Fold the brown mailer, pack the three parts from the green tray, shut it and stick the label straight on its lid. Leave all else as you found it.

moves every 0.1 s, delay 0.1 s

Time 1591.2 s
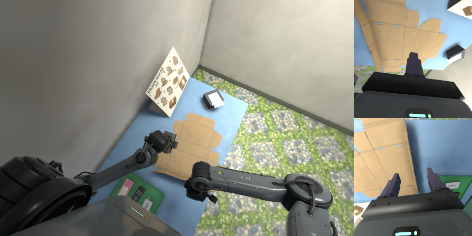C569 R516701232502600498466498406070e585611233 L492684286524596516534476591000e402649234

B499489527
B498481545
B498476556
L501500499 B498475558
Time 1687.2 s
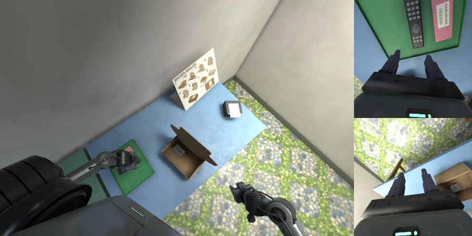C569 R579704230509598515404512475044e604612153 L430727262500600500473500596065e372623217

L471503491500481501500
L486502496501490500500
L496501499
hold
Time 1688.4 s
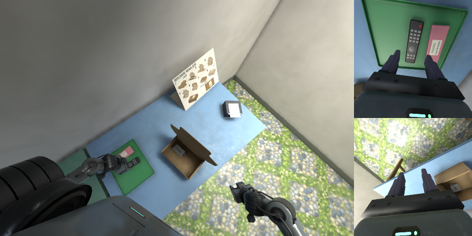C569 R579704230509598515404513475044e604612153 L416729259500600501446500584065e371617208

L499520500
L499530500
L499534499
L499532499
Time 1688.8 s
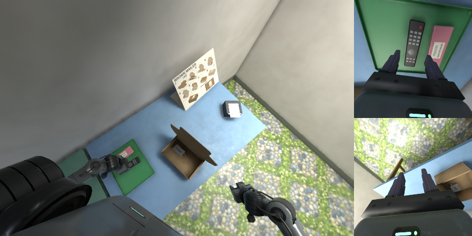C569 R579704230509598515404513475044e604612153 L416737259500600500446500584065e373620210

L499527500
L500520500
L500513500
L500506500
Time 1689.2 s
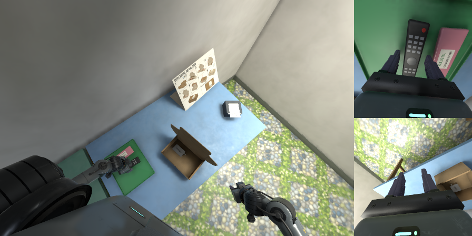C569 R579704230509598515404513475044e604612153 L415749259500600500446500584065e377626214

hold
hold
L500500499499499500493
hold
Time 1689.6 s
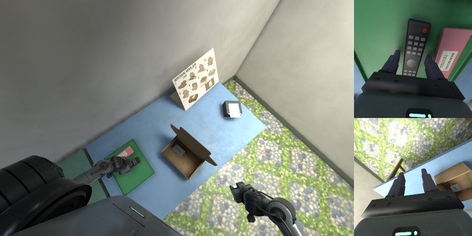C569 R579704230509598515404513475044e604612153 L415751259500600501446500584065e378627214

L500500501500500500500
L499500501500500500493
hold
L500500500500500500493
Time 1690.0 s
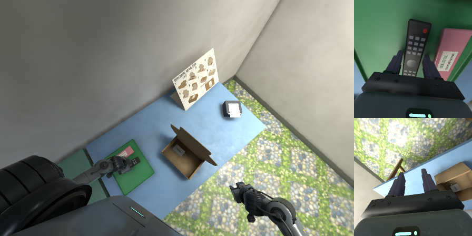C569 R579704230509598515404513475044e604612153 L415751259500600500445500584053e378627214

hold
L500500500500500500493
L500500500
hold
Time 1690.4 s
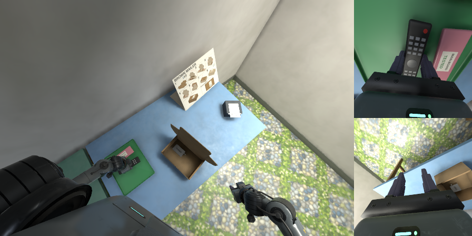C569 R579704230509598515404513475044e604612153 L415751259500600500445500584043e378627214

hold
L500500500500500500493
L500500500500500500504
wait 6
L500488500
L501475500500501500500
L505463500500504500500
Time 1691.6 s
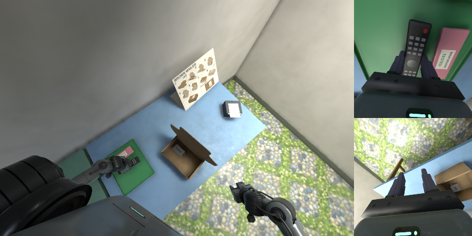C569 R579704230509598515404513475044e604612153 L415747259500600500446500584043e377626214

L514456500500508500500
L531463501500518500500
L547476502500527500500
L555485504500532500500
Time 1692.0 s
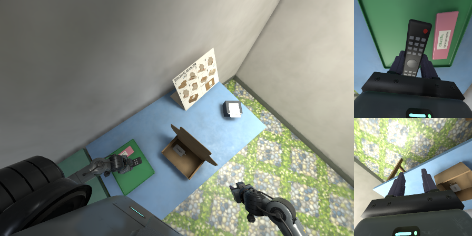C569 R579704230509598515404512475044e604612153 L425731259500600500464500593043e371620213

L556491503500533500500
L555493502500533500500
L556492502499533500500
L557492502499532500500
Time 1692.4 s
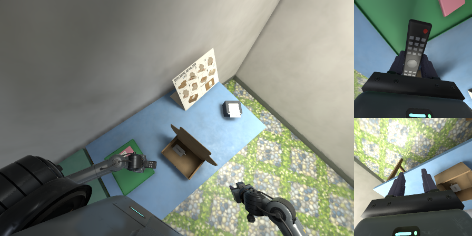C569 R579704230509598515404513475044e604612153 L450727260499600500514500599043e375629227

L557493502500531499500
L558493502500529499500
L560493502499525500500
L561494502499517500500
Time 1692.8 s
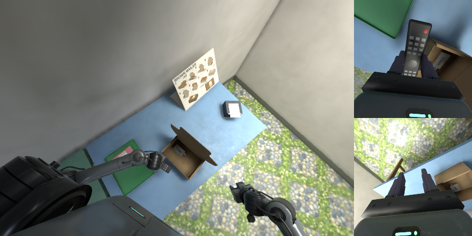C569 R579704230509598515404513475044e604612153 L475724261500600500557500582043e392642238

L560497502500510500500
L556503503500505500500
L550511502
L532524500
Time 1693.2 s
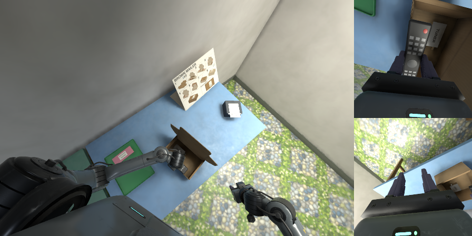C569 R579704230509598515404513475044e604612153 L501724262499600500568501573043e416650242

L512536500
L501541501
L499540501
L499535500
